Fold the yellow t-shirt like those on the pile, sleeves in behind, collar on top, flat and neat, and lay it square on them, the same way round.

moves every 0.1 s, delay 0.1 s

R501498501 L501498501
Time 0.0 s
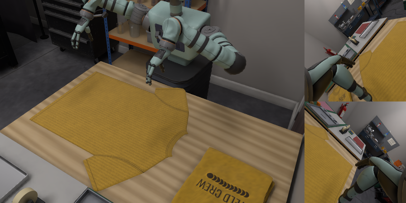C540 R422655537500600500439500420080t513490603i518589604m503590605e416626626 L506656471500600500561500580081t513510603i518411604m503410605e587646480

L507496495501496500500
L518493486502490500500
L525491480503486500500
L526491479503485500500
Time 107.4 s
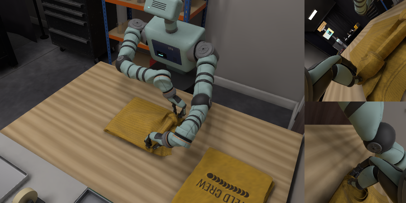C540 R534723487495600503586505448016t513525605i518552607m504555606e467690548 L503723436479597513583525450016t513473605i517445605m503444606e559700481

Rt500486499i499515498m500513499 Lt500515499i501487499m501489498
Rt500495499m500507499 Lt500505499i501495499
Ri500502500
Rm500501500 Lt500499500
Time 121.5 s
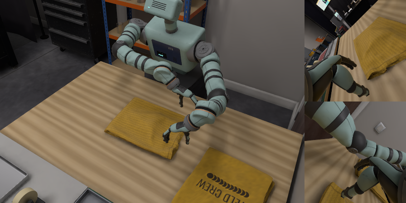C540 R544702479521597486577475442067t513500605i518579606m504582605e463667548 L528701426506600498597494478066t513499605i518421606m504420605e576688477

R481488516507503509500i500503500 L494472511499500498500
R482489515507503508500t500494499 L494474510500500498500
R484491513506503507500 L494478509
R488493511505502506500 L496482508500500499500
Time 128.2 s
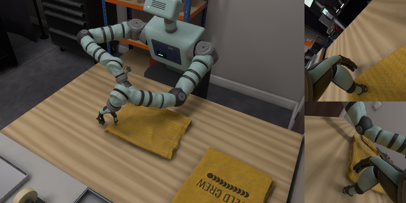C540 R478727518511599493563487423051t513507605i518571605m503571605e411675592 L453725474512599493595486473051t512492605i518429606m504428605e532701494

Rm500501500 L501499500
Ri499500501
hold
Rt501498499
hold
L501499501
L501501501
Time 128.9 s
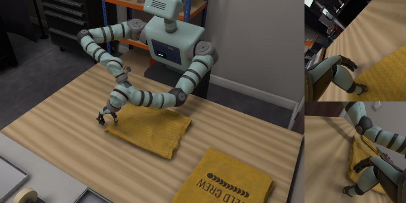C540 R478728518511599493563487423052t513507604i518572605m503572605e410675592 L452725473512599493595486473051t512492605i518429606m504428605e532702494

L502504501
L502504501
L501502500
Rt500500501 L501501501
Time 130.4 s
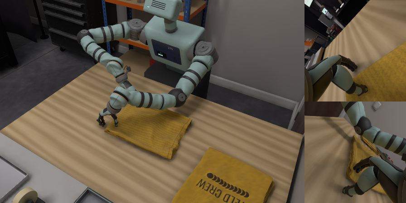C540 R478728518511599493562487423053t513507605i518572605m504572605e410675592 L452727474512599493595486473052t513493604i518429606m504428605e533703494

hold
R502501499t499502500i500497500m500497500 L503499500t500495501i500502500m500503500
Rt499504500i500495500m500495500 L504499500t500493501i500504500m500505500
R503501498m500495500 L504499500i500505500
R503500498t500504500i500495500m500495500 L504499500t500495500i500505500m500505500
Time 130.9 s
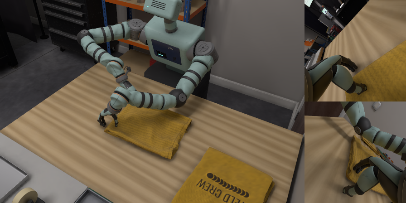C540 R479728517512599493562487423049t513508605i518569605m504569605e411675592 L453727473512599493595486473045t513489605i518431606m504432605e533703494

R503500498t500504500i500495500m500495500 L504499500t500496500i500505500m500505500
Rt500504500i500495500m500495500 L504499500t500496500i500505500m500505500
R502500499t500504500i500495500m500495500 L504499499t500496500i500506500m500505500
R503500498t500504500i500495500 L504499499t500496500i500506500m500505500
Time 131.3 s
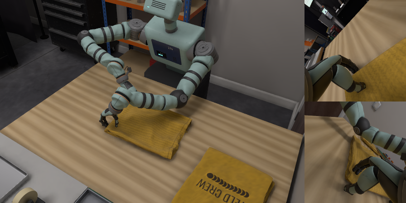C540 R480727516512599493563487423039t513512605i518564605m504564605e411676591 L454728473512599493595487473035t512485605i518438606m504437605e534704494

Rt500504500i500495500m500496500 Lt500496500i500506500m500505500
R502500499t500505500i500494500m500496501 L503499500t500496500i500506500m500505500
R503500498t500505500i500494500m500496501 L504499500t500496500i500506500m500505500
Rt500505500i500494500m500496501 L504499500t500495500i500506500m500505500
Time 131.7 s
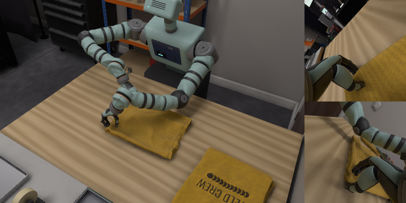C540 R480727515512599493563487423029t513517605i518559606m504559605e412676590 L456727473512599493595486473025t512481605i518445606m504443605e535704493

R502501499t500505500i500493500m500495500 L504500499t500495500i500507500m500505500
R503501498t500506500i500493500m500495500 L504500499t501494500i500507500m500505500
R503501498t500506500i500492500m500495500 L504500500t501494500i500508499m500506500
R502501499t500507499i500491499m500495500 L504500500t501493500i500509499m500506500
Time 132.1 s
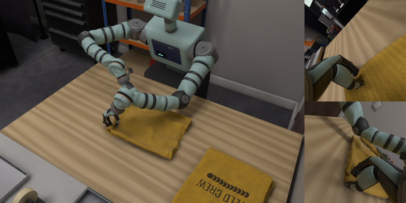C540 R481727514512599493563487423021t512521605i518554606m504555605e412676588 L457727472512599492595486473015t512478605i518451606m504448606e536705493

R502501499t500508499i500490499m500495500 L504500499t501493500i500508499m500506500
R502501498t501503499i499493499m500494500 Lt501492499i500508498m500506499
R502501499i499497499m500494500 L502500500t501496499m500507499
Rm500494499 Li499503499m500507499
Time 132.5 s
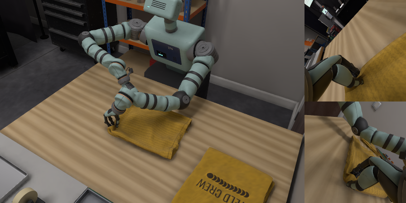C540 R482727513512599493563487423014t511522605i518548607m504550606e413676587 L458727472512599493595487473008t512475606i519456606m504453606e537705492

Ri500496498m500499499 Lm500507499
Rt502515496i499488496m500496497 Lt501493499i499504499m500503499
Rt504526491i499481492m500492496 Lt502482495i499511496m500505496
Rt505532486i498478489m500490495 Lt504471489i498518491m500509494
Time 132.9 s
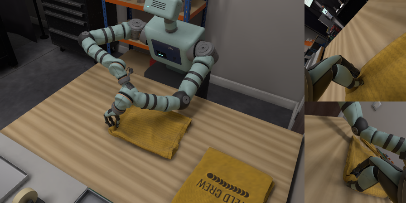C540 R482727513512599493563487423008t511525604i517544605m504547604e413676587 L458727472512599493595486473006t512476605i518458606m504456607e537705492

L502500500t505465484i497522488m501512493
hold
Rt505528487i498479489m501493497
R501501501 Li497522488
Rt505529487m501492497 Lt506467484
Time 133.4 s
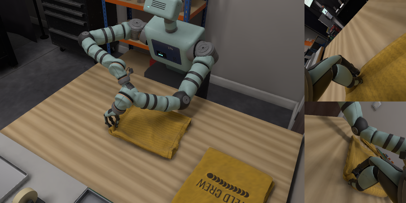C540 R482727513512599493562487423004t511527603i518543605m503545603e413676587 L458727472512599493595486473002t511473605i518459605m501457606e537705492

Ri497479489
Rm500491496 Lt506466484m503512494
R501498500t505530486i497478489 L501496498
R500493498501501500500 L500491497501500501500
R499489497 L500488496m500513492
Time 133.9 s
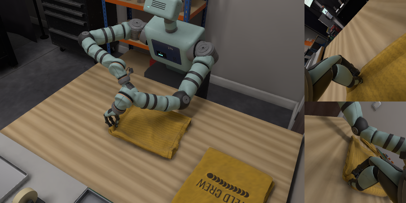C540 R482726513512599493562487423003t511527604i518542605m503544604e413676587 L458726472512599493595487473002t512472605i518459605m505456607e537705492

R499487496500500500500t505532486i497478488m501491496 L500486496
R500486496 L500485496
R500486496m502491496 L500485496
R499486496t506533485m503490496 L499485496500500501500
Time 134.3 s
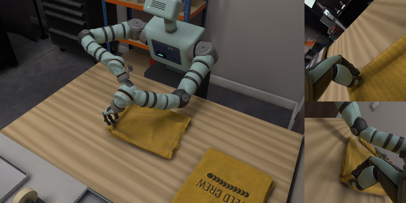C540 R481721511512599493562487422003t511527604i518541605m501543604e413673586 L457721469511599494595487473001t512472605i518459605m504457606e536701491

R499486495m502490495 L499485496
R499485495 L500485496501500502500
R499485495 L500485495501500502500
R499484495i496478487 L499484495501500502500
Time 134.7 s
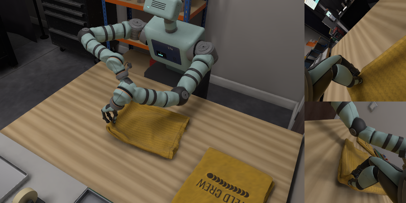C540 R481715508512599493562487422002t511527605i518541605m503543605e414670585 L457715467509599495596490472001t512472605i518459605m504457606e535697491

R499484495500500501500 L499483495501500503500
R499484496501500501500 L500484495502500503500
R500484495501500502500 L500483495502500503500
R500484495501500503500 L499483495502500503500
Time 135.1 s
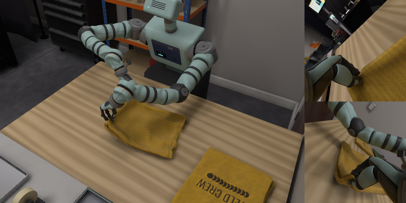C540 R480709506511599494562489422002t511527605i519541605m503543605e415666584 L456709464505600497596494472001t512472605i518459605m504457606e534692490

R499483494502500503500 L499482495502500503500
R499482495503500504500 L500483495502500504500
R499482495503500505500 L500483495502500504500
R500488496502500504500 L500488497501500503500
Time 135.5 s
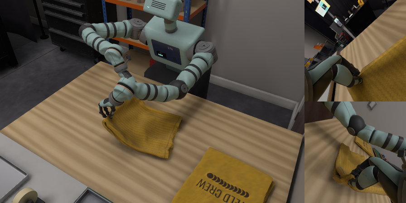C540 R479702503505600498563495422002t511527605i519541605m503543605e418661581 L455702461500600500596500472001t512472605i518459605m504457606e532686490

hold
hold
hold
L502498502
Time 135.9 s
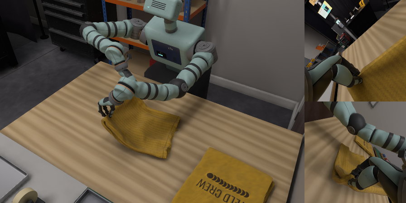C540 R479700502502600499563498422002t511527605i519541605m503543605e420658579 L454700461498600501596502472001t512472605i518459605m504457606e532684490

hold
R501495500501500501500 L502495501501500500500
R500487498502500503500 L501488499502500502500
R500482496503500506500 L500482498502500503500
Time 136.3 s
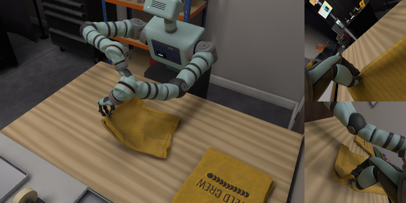C540 R479699502501600500563499422002t511527605i519541605m503543605e420658579 L455699460498600502596503472001t512472605i518459605m504457606e532684490

R500481495504500507500 L500481497502500504500
R499481495505500508500 L500481496503499505500
R499482495506500508500 L500481496503499505500
R499482495506500509500 L500482496503500505500
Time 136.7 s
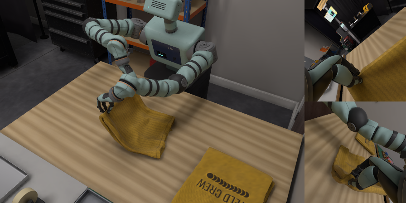C540 R478691499490599506562511423002t511527605i519541605m503543605e426651575 L454691458491599506596510473001t511472605i518459605m504457606e531678490

R499481495505500510500 L499482496503500505500
R499481495505500510500 L500481497503500505500
R499482496506499510500 L501481497503499506500
R499482497507498510500 L501481497503498506500
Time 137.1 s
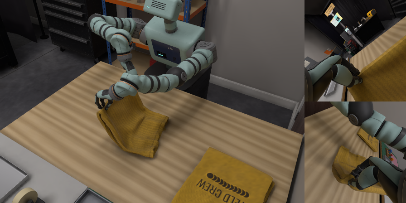C540 R477683497476596515560527424002t511527605i519541605m503543605e434643570 L453683456484598510595519474001t511472605i518459605m504457606e530670491

R498482497507497511500 L502482497503497505500
R497482498506496512500 L503481497503496506500
R496482499506495512500 L504482497503495506500
R495482499506494512500 L505482497503494506500
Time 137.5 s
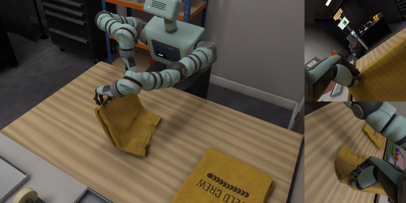C540 R475676495459589522557544431002t511527605i519541605m503542604e445638566 L452675453474596514594528479001t511472605i518459605m504457606e530664492

R494483500506494513500 L505483497503494506500
R494483501506493513500 L505482497503493506500
R494483502506492513500 L506482498503492507500
R493483502506492514500 L506482498502491507500
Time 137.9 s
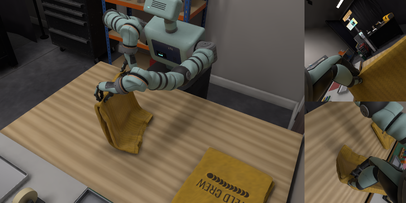C540 R471668495441577524554560441002t511527605i519540605m503542604e455634563 L454668450464592515592537491001t511472605i518459605m504457606e534667489

R492483502505491514500i496479488 L506483497502491507500
R491483502504490514500 L506483498502491507500
R490484503504490514500 L506483499502490506500
R489484503504490514500 L507483499502490506500
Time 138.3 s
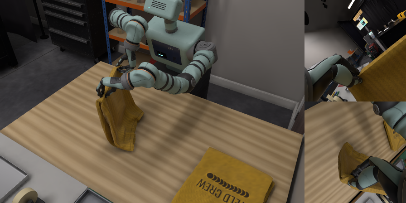C540 R467661494423561519547574453002t511527605i518540605m503542604e462632561 L456661448453588511588547505001t511472605i518459605m504457606e539674485

R489485503503489514500 L507483500502490507500
R490485503502489514500 L507484500501489507500
R489485503502489514500 L507484500500488507500t506467484
R488485504501489514500e494496505 L507483501500488507500
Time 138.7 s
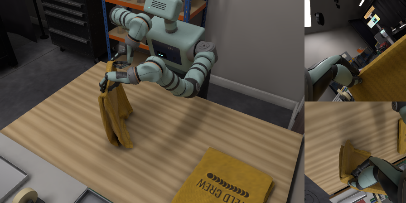C540 R462654494410542507537585463002t511526605i518540605m503542604e464630562 L459654447443582504581555520001t511471605i518459605m504457606e544679483

R488485503500488514500t505534484e491496507 L507484502501489507500
R487485503500488514500 L507484503500489507500
R488486502499488513500 L508485503499488506500
R488487502499488513500 L508485504499488506500
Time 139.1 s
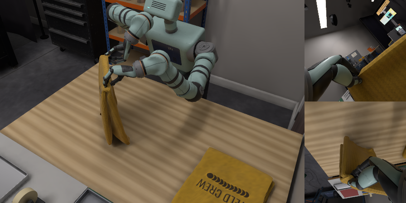C540 R456647494403523489525592468002t511526605i518540605m503542604e459628565 L462647447435576493570563534001t510471605i518459605m504457606e548683481

R487487502498488512500 L507485504499488506500
R487487502498489512500 L507485505499488506500
R487487502497489511500 L506486506499489505500
R488487501497489510500 L506487506499489505500
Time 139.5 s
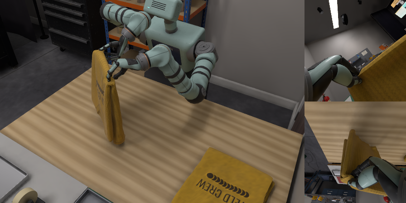C540 R450642493404504471513594468002t511526605i518540605m503542604e451628569 L465641448431570480557569544001t510471605i518459605m504457606e551685481

R488488500497489510500 L506487506498489505500
R489489500496489510500 L506488506498489504500
R489491500496489509500 L505489507498489504500
R489493500496490508500 L505491507498490504500
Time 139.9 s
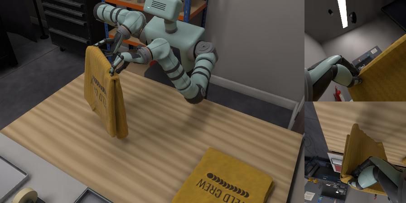C540 R445637491411488456506593464002t511526605i518540605m503542604e443630573 L467636449431564466544574551001t510471605i518459605m504456606e550685481

R490496500496491507500 L505496507498490504500
R491499499497491506500 L504499507498491503500
R491500499497491506500i496479488 L503499507498492502500
R492499500497492505500 L503498507498492502500
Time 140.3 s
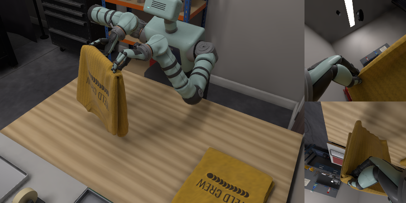C540 R441636490420477444502592460002t511526605i518540605m503542604e434635577 L469635451434560455532577555001t510471605i518459605m504456606e548687482

R493499500497493504500 L503498507498492503500
R494499500497494503500m502490496 L503498507498493502500
R495498500498494502500 L503499506498494502500
R496498500499495502500t505535483 L502498506498495502500
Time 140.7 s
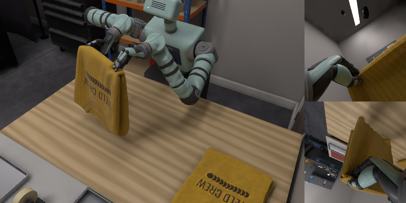C540 R438636489428471437502590456002t511526605i518540605m502541604e428639580 L470635453438556446524580555001t509471605i518459605m504456606e546689483

R497498501499496501500t505536483m503491495 L501498505499496501500
R497499501499497500500 L502498504499497500500
R498499501500498500500 L501499504
R499498502 L500499503500499501500
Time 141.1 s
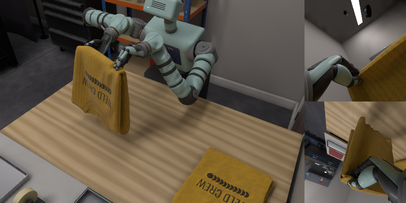C540 R436636488432469434503589455002t511526605i518540605m502540605e425640583 L470635455440554441520581555001t509471605i518459605m504456606e544690484

R500498502
hold
hold
hold
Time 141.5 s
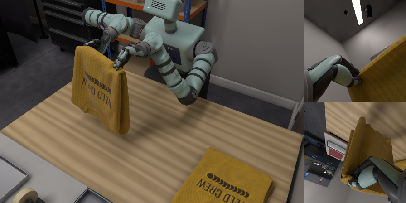C540 R436636488432470433504590456002t511526605i518540605m502540605e425641583 L470635455440554441519581556001t509471605i518459605m504456606e543690484

hold
R501498502
hold
hold
hold
hold
hold
hold
hold
hold
hold
hold
hold
hold
hold
hold
hold
hold
hold
hold
hold
hold
hold
hold
hold
hold
hold
hold
hold
hold
hold
hold
hold
hold
hold
hold
Rt505536483
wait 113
Le495504504
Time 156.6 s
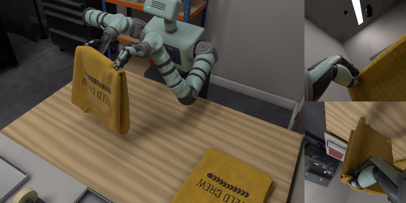C540 R436636488432470433504590456002t512526605i518540605m502540605e425641583 L470635455440554441519581556000t509471604i518460605m504456606e543690484

Le486511511
L501498502e479515516
R500498502 Le478514517
hold
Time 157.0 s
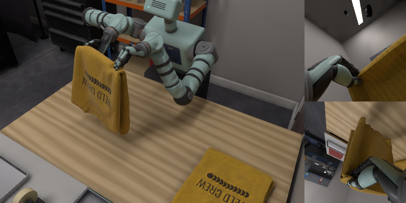C540 R436636489432470433503590456002t512526605i518540605m502540605e425640583 L470635455440554441519581556000t509471604i518460605m504456606e537694488

L501498501e496503504
hold
hold
hold
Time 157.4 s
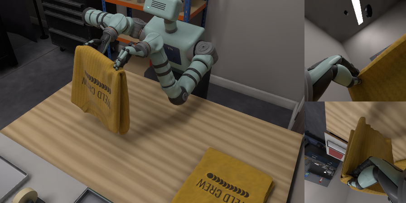C540 R436635489432470433504590456002t512526605i518540605m502540605e425640583 L470635455440554441519581556000t509471604i518460605m504456606e533696491

hold
hold
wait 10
R499498496 L499497496499500500500
R497498491499500501500 L496496491499500501500
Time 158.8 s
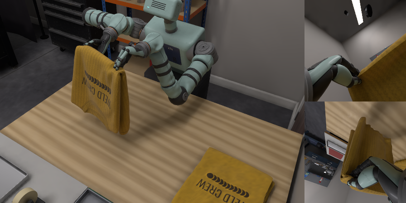C540 R436635489432470433504590456002t512526605i518540605m502540605e425640583 L470635455440554441519581556000t508471605i518460605m504456606e534696491

R495498488 L494496488499500502500
R494497486 L494496486498500502500
R493497485499499501500 L493495484
R493497484 L492494482498500501500
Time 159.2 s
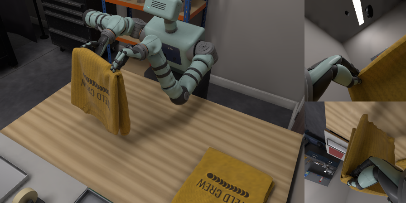C540 R434635483432469433503589455002t512525605i518540605m502540605e427642580 L468634449439552440517582554000t508471604i518460605m504456606e535695490

R492497483498500501500 L491494481497500502500
R492496481 L491494481497500503500
R492496481499500501500 L491494480
R492497481499500502500 L491494480498500502500
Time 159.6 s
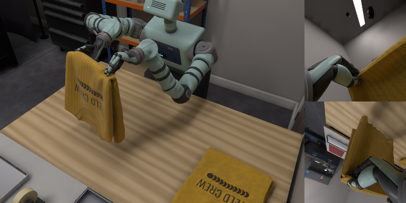C540 R430634474433467434502589454002t512525605i518540605m502540605e429644575 L464632440438549438515584551000t508471604i518460605m504456606e536691488

R491497481 L491494481497500503500
R491497481499500501500 L491494481
R492497482498500501500 L491494481498501502500
R493497484 L492494483498500502500
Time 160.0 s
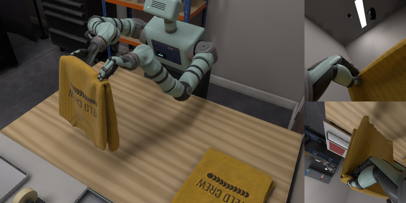C540 R426634465433465434501588453002t512525605i518540605m502540605e434646569 L459630430437546437513586549000t508471604i518460605m504456606e536686487

R493497485499499501500 L493495484498500502500
R494496487 L494495486498500502500
R495497489499500501500 L494495488498500502500
R496498491 L495496491
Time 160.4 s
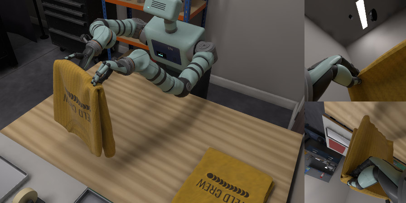C540 R423633457434464434500587452002t512525605i518540605m502540605e440647564 L456629422436542436511588547000t508471604i518460605m504456606e535680487

R498498496 L498497496
hold
hold
hold
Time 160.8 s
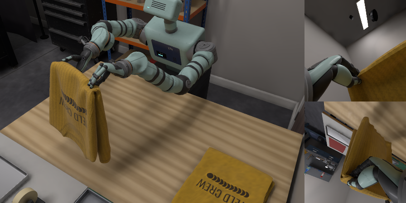C540 R422633454434463435500587451002t512525605i518540605m502540605e443647562 L454628419435541436510588546000t508471604i518460605m504456606e535678487

L501498502
hold
hold
L501498503
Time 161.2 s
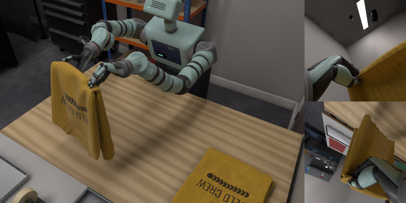C540 R422633454434463435500587451002t512525605i518540605m502540605e443647562 L454628419435541436510588546000t508471604i518460605m504456606e535678487

hold
hold
R500499503
hold
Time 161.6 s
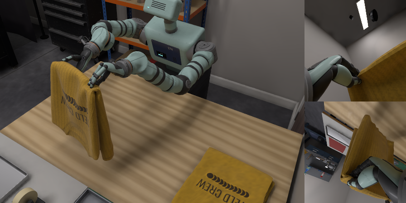C540 R422633454434463435500587451002t512525605i518540605m502540605e443647562 L454628419435541436510588546000t508471604i518460605m504456606e535678487

hold
R501501502 L500500502
R500508500e497524491 L499508500e488514504
R499515500e494541486 L499515500e479527507
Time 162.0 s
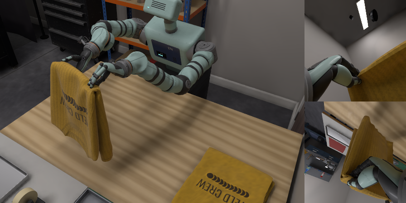C540 R422633454434463435500587451002t512525605i518540605m502540605e443648562 L454629419435541436510588546000t508471604i518460605m504456606e535678487

R498516500e494542486 L499515500e477528508
R501502503e499528490 L501501503e482514509
R503493506e502514494 L504493506e489504507
hold
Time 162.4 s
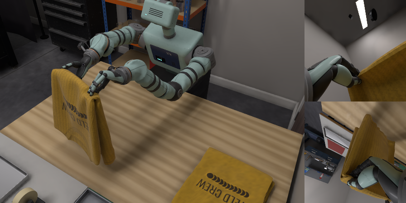C540 R421639453434464434500588452002t512525605i518540605m502540605e440663557 L453635418435542436511588547000t508471604i518460605m504456606e526689490

hold
hold
hold
hold
